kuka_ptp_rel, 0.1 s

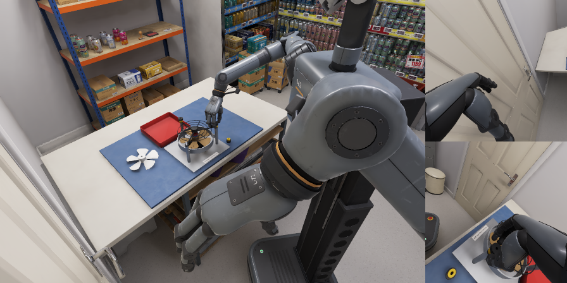R joints -41 77 15 112 109 -47 -61, 349 -453 164, -2 1 -100, 66 75 0, 31, tips 17 23 124, 26 71 125, 6 70 125, -13 40 66. L joints -5 88 50 121 94 -97 28, 428 416 615, 0 0 -100, -100 0 0, 96, tips 17 13 122, 29 -106 123, 6 -107 125, -18 -107 121. Torso joints 863. Base. Camera 459 602 946, -6 -76 -65, -99 12 -5

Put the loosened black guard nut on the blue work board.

R: PTP_REL {A1 -4.52, A2 1.25, A3 0.64, A4 3.04, A5 -7.59, A6 7.12, A7 13.44}
R: GRIP(31.5)
L: PTP_REL {A1 0.13, A2 0.20, A3 0.07, A4 -0.19, A5 0.17, A6 -0.11, A7 0.00}
SET_torso({t1 -1.6})
